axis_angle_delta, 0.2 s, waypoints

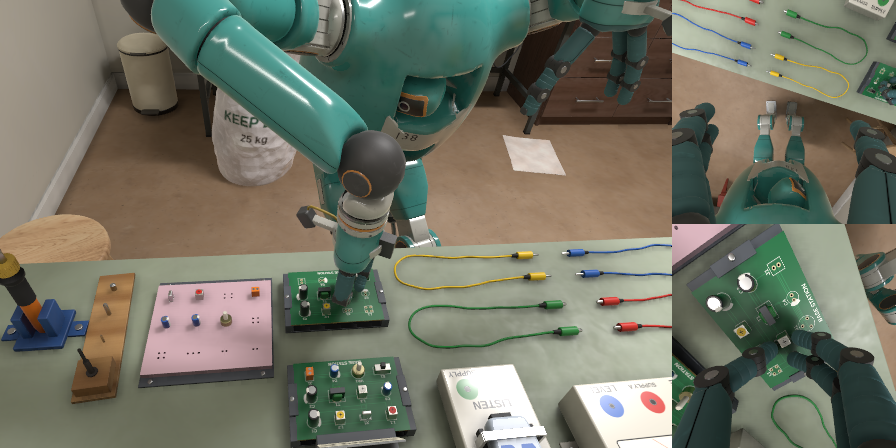R 447 -301 43, -11 4 -99, -73 67 11, 10, tips 0 -15 146, 12 16 147, -12 10 145. L 439 -2 297, 0 0 -100, 0 -100 0, 126, tips 0 75 145, 12 -74 147, -12 -74 147. Camera 815 -505 547, -67 32 -68, 37 93 7

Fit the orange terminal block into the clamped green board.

right position: -0.1 -0.2 1.0; gripper: 1.2; thumb: 0.0 0.0 0.0; index: 0.0 -0.1 0.0; middle: 0.0 0.3 0.1
left position: 0.0 0.0 0.0
